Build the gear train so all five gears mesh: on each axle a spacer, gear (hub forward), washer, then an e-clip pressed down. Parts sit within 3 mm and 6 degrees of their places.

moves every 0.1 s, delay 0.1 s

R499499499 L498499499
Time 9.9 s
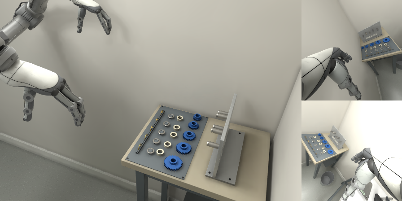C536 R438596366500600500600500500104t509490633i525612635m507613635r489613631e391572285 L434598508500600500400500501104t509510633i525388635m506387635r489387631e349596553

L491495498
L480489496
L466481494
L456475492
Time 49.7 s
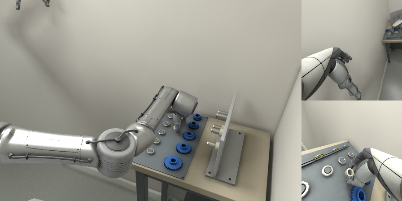C536 R523689460500600500506500600025t515530634i526571635m507570636r489543571e470630366 L363580540500600500413500450104t509510633i525388635m506387635r489387631e279589550

Rt502521493i498490497m500491496r500500497
Rt501520494i498488497m500490496r500500497
Rt501519494r500500497
Rt501520494r500500497
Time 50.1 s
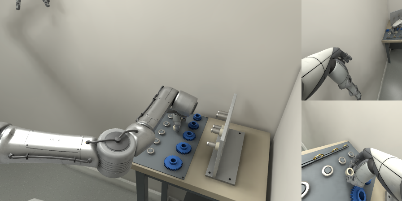C536 R523689460500600500506500600021t516533633i526571635m507570635r489543567e470630366 L363580540500600500413500450104t509510633i525388635m506387635r489387631e279589550

R500497498t501520494r500501497
R500492498t501520494r500501497
R500487499498499498500t501520494r500501497
R500485499494497493500t501520494
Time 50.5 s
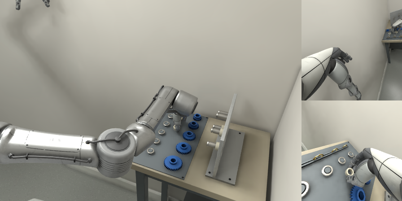C536 R523688460500600500506500600021t516532634i526570635m507569635r489544563e470629366 L363580540500600500413500450104t509510633i525388635m506387635r489387631e279589550

R501483499489495488500t501520494m499491497r500501498
R503483498485493484500t501520493
R506481497482491481500t501521493r500502499
R508481495481490480500t501520493
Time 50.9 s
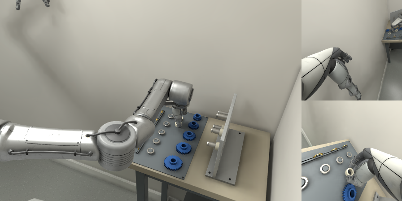C536 R525682459515598487501513599021t516532634i526570635m506569635r489545561e471623368 L363580540500600500413500450104t509510633i525388635m506387635r489387631e279589550

R510480494481490479500t501520493e501478517
R512481493481491479500t501520493
R513481492481491480500t501520493
R514482491480491480500t501520493
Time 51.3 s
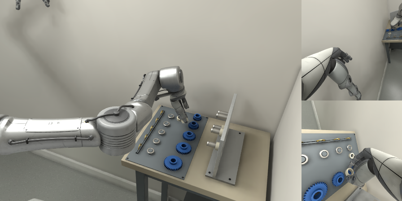C536 R530674457545583466495540592021t516533633i526570635m506569635r489547560e471615373 L363580540500600500413500450104t509510633i525388635m506387635r489387631e279589550

R515482490481491480500t500520494
R516483490481490480500t500520494
R517486489481490480500t500520494
R517487489481491479500t500520493
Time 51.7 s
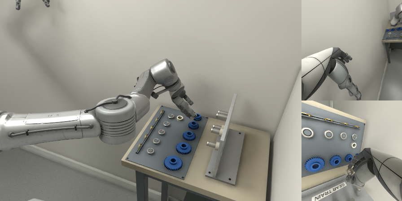C536 R538666453570556455499564577021t516533634i526570635m506569635r489547560e471610377 L363580540500600500413500450104t509510633i525388635m506387635r489387631e279589550

R516490489481491479500t500520493e498496508
R515492490481491480500t500520494e500499506
R514494491482491482500t500520494e499504506
R513497491486493485500t500520494e500505504
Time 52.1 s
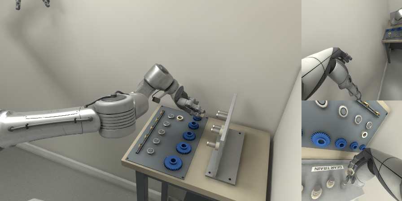C536 R546660449587520455511581557021t516533634i526570635m506569635r489547560e471608379 L363580540500600500413500450104t509510633i525388635m506387635r489387631e279589550

R509499493491495490500t500520493e499504502
R504500495496498495500t500519493m500492497
Rt500519494
Rt499519494
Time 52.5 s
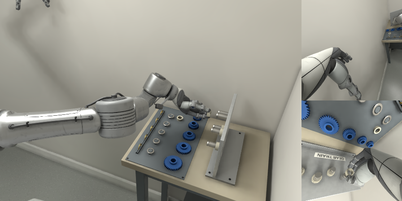C536 R550659447592500460520586546021t516533634i526570635m506569635r489547560e471610380 L363580540500600500413500450104t509510633i525388635m506387635r489387631e279589550

R499499499t499520494
Rt499520494
R501499498t499520494
R508499495t499520493
R515499492t499520493
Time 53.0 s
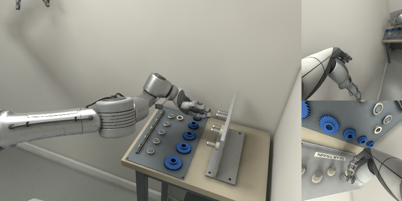C536 R550658447591500460520586546021t516533634i526570635m506569635r489547560e471610380 L363580540500600500413500450104t509510633i525388635m506387635r489387631e279589550

R515499492t499520493
R511500494t499519494
R511499493500499500500t499519494i498488496
R515499492t499519494
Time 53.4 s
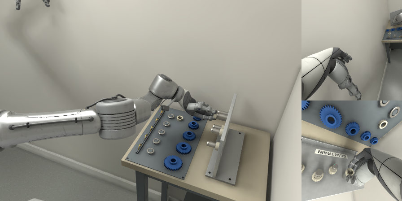C536 R556659444591500459520586546021t516533634i526570635m506569635r489547560e471611379 L363580540500600500413500450104t509510633i525388635m506387635r489387631e279589550

R518499490t499520493
R517499491t499520493
R514499492t498520493i499488496
R510499494t498520493
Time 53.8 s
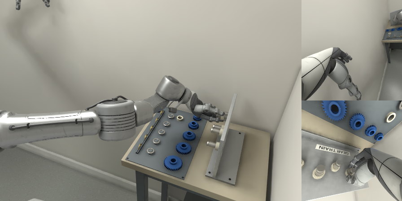C536 R563658441592500460520586546021t516532634i525570635m506569635r489547560e471612379 L363580540500600500413500450104t509510633i525388635m506387635r489387631e279589550

R505499496t498520493
Rt498520493
Rt498520493
R500499498t498520493
Rt498515496i498491498m500494498
Rt499505499i499497499m500498499
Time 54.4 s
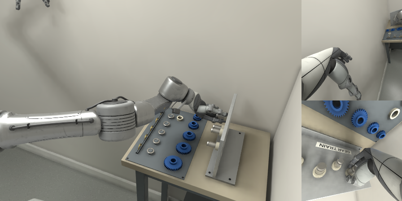C536 R565658440592500460520586546021t516532633i526570635m506569635r489547560e471612379 L363580540500600500413500450104t509510633i525388635m506387635r489387631e279589550

R501499498t500499500i500501500m500501500
hold
R500499498i500501500m500501500
Rt500499500i500501500m500501500
R498499499t500497500i500503500m500503500
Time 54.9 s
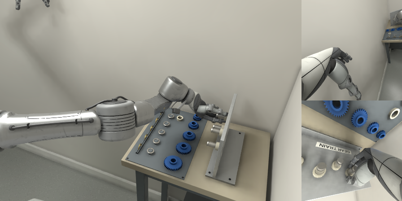C536 R565658440592500460520586546025t515530634i526572635m506571635r489547560e471612379 L363580540500600500413500450104t509510633i525388635m506387635r489387631e279589550

R491499502t499494500i500507500m500506500r500499503
R482499506t499494500r500497506
R473499510i499503500m500504500r500497507
R469499512501501501500r500498507
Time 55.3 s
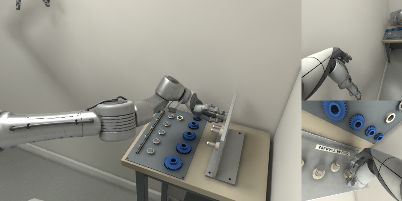C536 R561658442592500460520586546037t514524634i526578635m506577635r489544565e471612379 L363580540500600500413500450104t509510633i525388635m506387635r489387631e279589550

R468499515505503504500e500495508
R469500517509506508500r500500503
R471501518515509513500
R474503519519511517500
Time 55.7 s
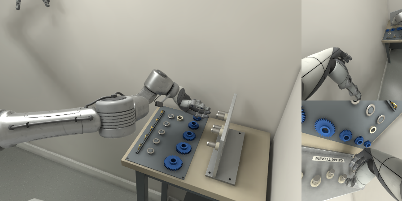C536 R548659449589511456516584553039t514524634i525578635m506578635r489543571e470609380 L363580540500600500413500450104t509510633i525388635m506387635r489387631e279589550

R478504520521512519500
R480507521521512519500
R483509521521512519500
R485510520521512519500
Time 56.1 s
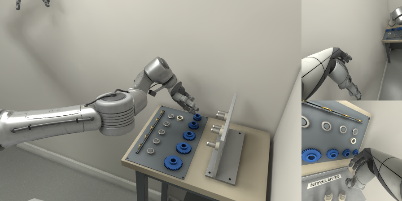C536 R538663457574546451507568573039t514523634i525578635m506578635r489543571e470610384 L363580540500600500413500450104t509510633i525388635m506387635r489387631e279589550

R487511520522512519500e498507510
R489512519522512519500
R491513517521511518500
R493515516521511518500
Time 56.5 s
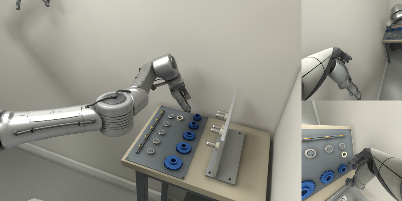C536 R532669467549577458506545589039t514523634i525578635m506578635r489543571e469613387 L363580540500600500413500450104t509510633i525388635m506387635r489387631e279589550

R495515514521512518500
R497515511522512519500
R498515509522512519500
R499514506521511518500
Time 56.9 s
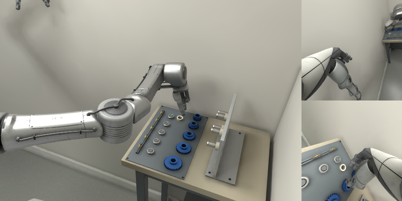C536 R529676474521595479513519597039t514523634i525578635m506578635r489543571e468620387 L363580540500600500413500450104t509510633i525388635m506387635r489387631e279589550

R499514503517510515500
R500513500513507511500
R500508500508504506500
hold
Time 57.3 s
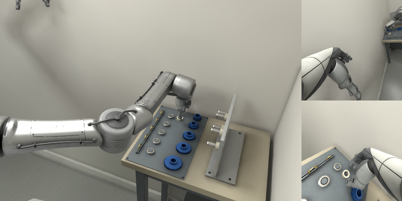C536 R529683476500600499523501597039t514523634i525578635m506578635r489543571e468627385 L363580540500600500413500450104t509510633i525388635m506387635r489387631e279589550

hold
hold
hold
hold
R498498498
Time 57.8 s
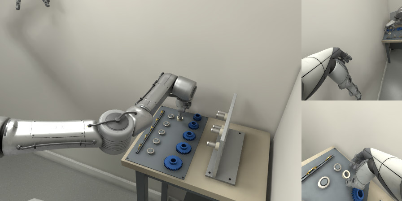C536 R529683477499600500524500597039t514523634i525578635m506578635r489543571e468628385 L363580540500600500413500450104t509510633i525388635m506387635r489387631e279589550

R498498498
hold
hold
R499509499i500499500m500499500
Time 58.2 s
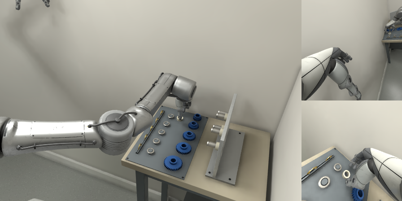C536 R528683476499600500524500597039t514523634i525578635m506578635r489543571e468628384 L363580540500600500413500450104t509510633i525388635m506387635r489387631e279589550

R498517499t501504500i500496500m500495500
R498517499t501507500i500492500m500492500
R499510499500500499500t502510501i500490500m500495500
Rt500502500i500496500m500495500
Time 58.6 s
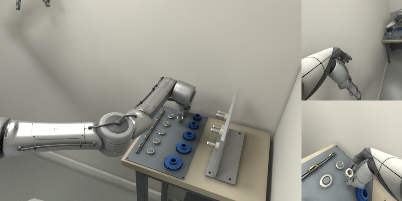C536 R528688477499600500524500597027t515529634i525572635m506572635r489543571e467631385 L363580540500600500413500450104t509510633i525388635m506387635r489387631e279589550

Rt500499500i500501500m501500500
R499500498t500507498i499497499m500496499r500500499
Rt501517495i499493498m500494497r500500497
Rt501511497i499495498m500496498
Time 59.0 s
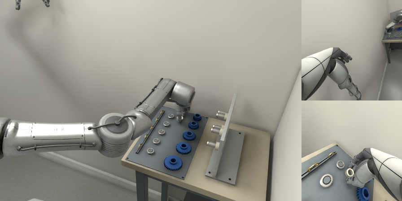C536 R528689477500600500524500597024t515530634i525570635m507570635r489543570e467632385 L363580540500600500413500450104t509510633i525388635m506387635r489387631e279589550

Rt501512497i499494498m500495498r500500497
Rt500512497i499493498m500494498r500500497
R499494498t501513497i499492499m500493498r500500497
R499489498499500499500t501513497r500500497e501492501
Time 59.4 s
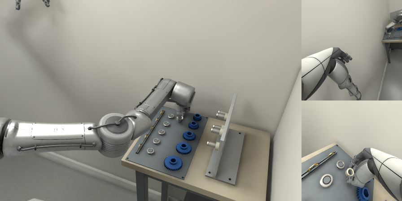C536 R528689476500600500524500597022t515532633i525570635m507570635r489543566e467632385 L363580540500600500413500450104t509510633i525388635m506387635r489387631e279589550

R500486498497499495500t501513496i499492498r500501497e503488501
R500485498493497490500t501514496r500501497
R502484496489496485500t501514496
R504484495486495481500t501514496r500501498
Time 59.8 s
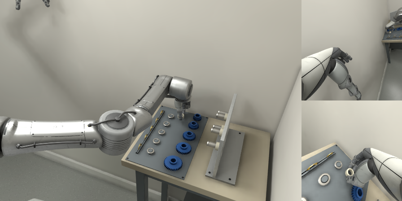C536 R529684476509599493521505598022t515531634i526570635m507569635r489544562e468628384 L363580540500600500413500450104t509510633i525388635m506387635r489387631e279589550

R507484493484494478500t501515496
R509485491484494477500t501517495i499491497m499492497r500501499
R511484490484494477500t501515496i499492498m499493498r500502499
R512485488484494478500t501514496i499493498m500494498
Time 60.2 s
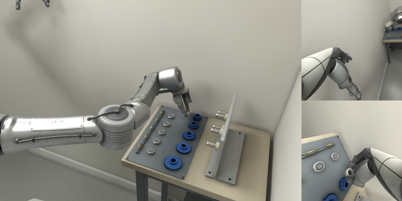C536 R534677472540588474518520596022t515531634i526569635m506569635r489546561e469623384 L363580540500600500413500450104t509510633i525388635m506387635r489387631e279589550

R514485488483494478500t501516495i499492497m500493497
R515487487483494478500t501514496i499493498m500494497
R516488487484494478500t501516495i498492498m500493497
R516489486484494478500t501518495i498491498m500492497
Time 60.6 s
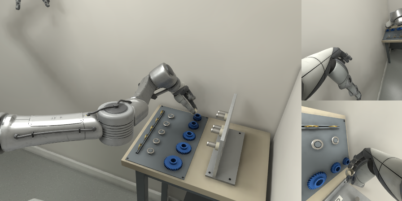C536 R541671467566564461518537591022t515531634i526570635m507569635r489547560e469619384 L363580540500600500413500450104t509510633i525388635m506387635r489387631e279589550

R516490485484494477500t501520494i498489497m500491497e500498501
R517492486484494477500t501520494
R516494487484494478500t501516495i499491497m499492497
R515497488484494479500t501514496i499492498m499493498
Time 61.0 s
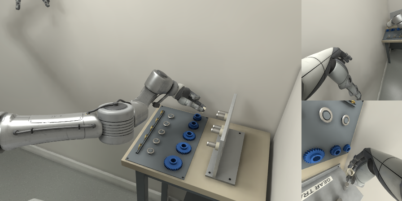C536 R549666462585530456525550583022t516532634i526570635m507569635r489547560e469618384 L363580540500600500413500450104t509510633i525388635m506387635r489387631e279589550

R514498489486495482500t501516495i499491497m500492497
R512499490490496486500t501514496i499492498m500493498
R507499494495497492500t500513497i499493498
R502499497498499497500t500513496
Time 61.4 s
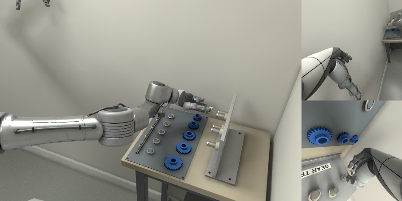C536 R554664458591502459532557575022t515532634i526570635m507569635r489547560e469622384 L363580540500600500413500450104t509510633i525388635m506387635r489387631e279589550

Rt500513496m500494497
Rt501514496
R501499498t501514496
R508500495t501514496
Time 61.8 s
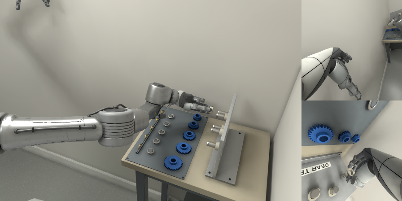C536 R555664458592500460533558575022t515531634i526569635m507569635r489547560e469622384 L363580540500600500413500450104t509510633i525388635m506387635r489387631e279589550

R514500492t501514496i498493498
R514500493t501514496
R511500494t501514496
R512499493t501514496
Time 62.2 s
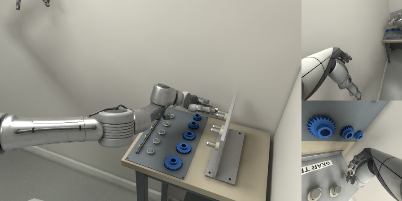C536 R560664456591501460533558575022t515531634i525570635m507569635r489547560e469623384 L363580540500600500413500450104t509510633i525388635m506387635r489387631e279589550

R515499491t501514496
R517499490t501514496
R516499491t501514496
R514499492t500514496
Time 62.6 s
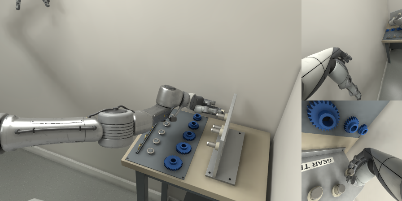C536 R566664454591501460533558575022t515531634i525570635m507569635r489547560e469624384 L363580540500600500413500450104t509510633i525388635m506387635r489387631e279589550

R510499493t500514496
R505499495500499499500t500514496
Rt500514496
R500499498t500514496
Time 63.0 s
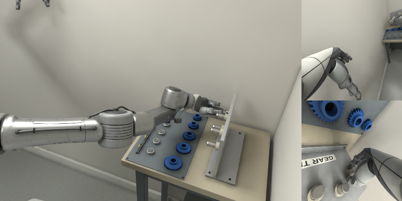C536 R570664452592500460533558575022t515531634i525570635m507569635r489547560e468624385 L363580540500600500413500450104t509510633i525388635m506387635r489387631e279589550

Rt500514496
Rt500510497i499494498m500495498
Rt500503499i500498499m500498499
R500499498t500499500i500501500m500501500
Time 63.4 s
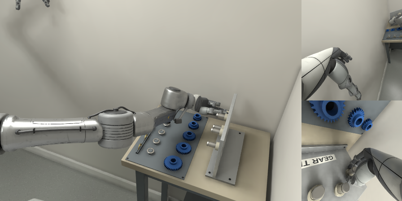C536 R570664452592500460532558575023t515531634i525570635m507569635r489547560e468625385 L363580540500600500413500450104t509510633i525388635m506387635r489387631e279589550

hold
Ri500501500m500501500
R499499499t500499500i500501500m500501500
R497499500t500497500i500504500m500503500
R490499502t499494500i500507500m500507500r500498503
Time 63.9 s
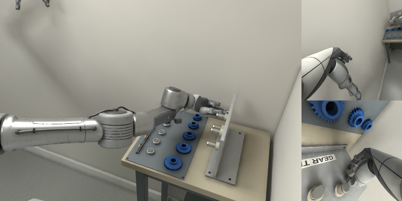C536 R570664452592500460533558575027t515529634i526572635m507571635r489547560e468625385 L363580540500600500413500450104t509510633i525388635m506387635r489387631e279589550

R482499505m500506500r500497507e501495500
R474499509i500503500r500497507
R470499512501501501500t500499500r500499506
R471498511505503505500r500500504
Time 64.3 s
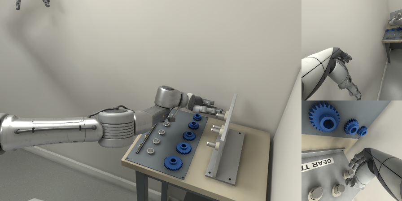C536 R562665455592500461532558575038t514524634i526578635m507578635r489544567e469623384 L363580540500600500413500450104t509510633i525388635m506387635r489387631e279589550

R475498508509505509500r500500503
R479499504514508513500
R480500501518510517500
R482500497520511519500
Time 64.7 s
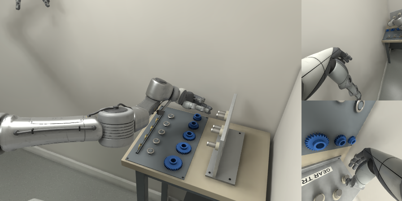C536 R552665458587519455531550581039t514523634i526578635m507578635r489544571e469621383 L363580540500600500413500450104t509510633i525388635m506387635r489387631e279589550

R483501495520511520500e502496491
R484504493520511520500e502497488
R486505491520511520500e502500485
R487507489521511520500e503502482
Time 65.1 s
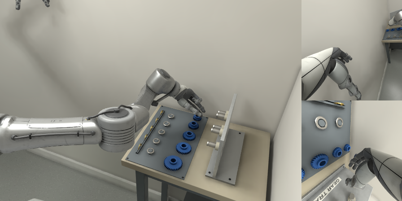C536 R545668457570554453532535588039t514523634i526578635m507578635r489544571e470619378 L363580540500600500413500450104t509510633i525388635m506387635r489387631e279589550

R489506487521511520500e503504481
R491507486520511520500
R492509486520511519500
R493510486520511519500
